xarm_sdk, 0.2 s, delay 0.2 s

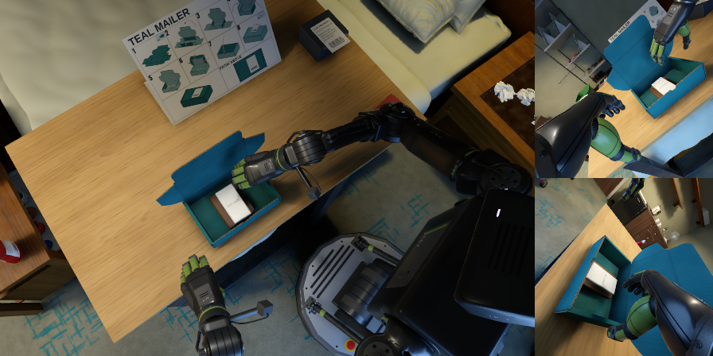R 513 42 118, 29 -8 -95, 45 89 6, 79, tips 15 0 124, 21 94 126, 4 93 125, -13 94 122, -27 92 108. L 421 319 174, 19 -8 -98, -91 37 -20, 80, tips 15 1 125, 21 -94 125, 4 -94 125, -13 -94 122, -27 -93 108. Base. Camera 286 276 1125, 19 -24 -95, -77 -64 1
right.set_servo_cartesian([513.0, 41.8, 118.1, 176.3, 17.1, 152.2])
right.set_gripper_position(696)
right.move_thumb(14.9, 0.1, 124.3)
right.move_index(21.2, 93.8, 125.6)
right.move_middle(4.3, 93.4, 125.1)
right.move_ring(-12.7, 93.9, 121.7)
right.move_little(-27.1, 92.0, 108.1)
left.set_servo_cartesian([421.0, 319.4, 173.6, -168.3, 0.1, -112.4])
left.set_gripper_position(711)
left.move_thumb(15.0, 0.9, 124.6)
left.move_index(20.7, -94.4, 125.2)
left.move_middle(4.0, -94.5, 124.9)
left.move_ring(-12.8, -94.3, 122.1)
left.move_little(-26.9, -93.0, 107.7)
base.move(0.0, 0.0, 0.0)

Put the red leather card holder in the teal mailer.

right.set_servo_cartesian([482.8, -53.5, 114.1, 175.5, 13.4, 138.1])
right.set_gripper_position(690)
right.move_thumb(15.3, -0.2, 124.3)
right.move_index(21.2, 93.1, 125.5)
right.move_middle(3.6, 94.1, 124.9)
right.move_ring(-12.7, 94.4, 121.2)
right.move_little(-28.0, 95.3, 106.4)
left.set_servo_cartesian([420.8, 319.7, 173.4, -168.4, 0.2, -112.4])
left.set_gripper_position(714)
left.move_thumb(15.0, 1.2, 124.4)
left.move_ring(-12.8, -94.5, 122.1)
left.move_little(-27.5, -95.3, 106.9)
base.move(0.1, -0.1, 0.0)
